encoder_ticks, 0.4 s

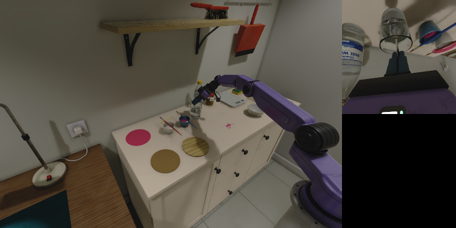R joints 34 -16 79 30 39 56 -76, 739 -161 118, 47 40 -79, -64 76 0, 7. Camera 54 490 646, 69 -47 -55, -56 -83 0
2434,1867,2947,2387,2495,2684,1179,7

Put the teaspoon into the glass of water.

2429,1873,2973,2377,2503,2671,1166,19
